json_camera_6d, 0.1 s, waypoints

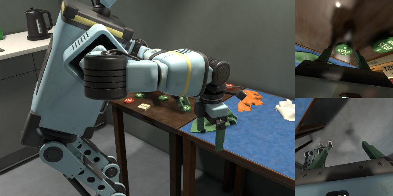R 185 115 893, 4 91 42, 27 39 -88, 110. L 188 40 1479, 42 88 23, 39 -40 83, 68. Base. Camera 1442, -4 -91 -42
{"right": {"position": [0.185, 0.115, 0.893], "rotation": [0.963, -0.146, 0.227, 0.267, 0.394, -0.880], "gripper": 0.110}, "left": {"position": [0.188, 0.040, 1.479], "rotation": [-0.822, 0.261, 0.507, 0.387, -0.397, 0.832], "gripper": 0.068}, "base": [0.000, 0.000, 0.000]}

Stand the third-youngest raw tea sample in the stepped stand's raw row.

{"right": {"position": [0.185, 0.115, 0.893], "rotation": [0.963, -0.146, 0.227, 0.268, 0.393, -0.880], "gripper": 0.110}, "left": {"position": [0.188, 0.042, 1.481], "rotation": [-0.821, 0.261, 0.507, 0.387, -0.397, 0.832], "gripper": 0.068}, "base": [0.000, 0.000, 0.000]}
